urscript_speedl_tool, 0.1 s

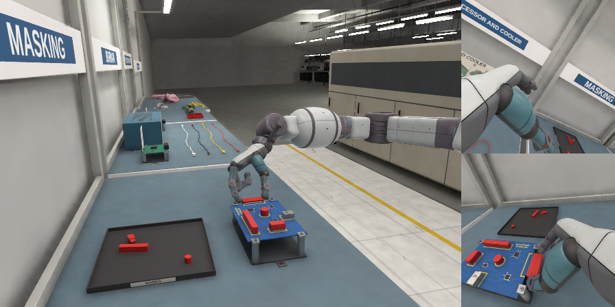R 48 366 900, 15 76 -63, -98 3 -20, 36, tips 22 20 153, 21 97 155, 9 56 79. L 247 77 249, -59 34 73, 81 26 53, 119, tips 21 14 152, 30 -130 154, 6 -130 154. Base. Camera 434, -1 26 97, 100 3 0

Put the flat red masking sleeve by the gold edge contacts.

speedl(in_tool([0.000, 0.000, 0.000, 0.00, 0.00, 0.00]), a=5) # right
rq_move(175) # right
set_thumb([-0.003, -0.010, 0.001]) # right
set_index([-0.002, 0.013, 0.001]) # right
set_middle([0.000, 0.000, 0.000]) # right
speedl(in_tool([0.000, 0.000, 0.000, 0.00, 0.00, 0.00]), a=5) # left
rq_move(0) # left
set_thumb([0.000, 0.000, 0.000]) # left
set_index([0.000, 0.000, 0.000]) # left
set_middle([0.000, 0.000, 0.000]) # left
set_base([0.000, 0.000, 0.00])
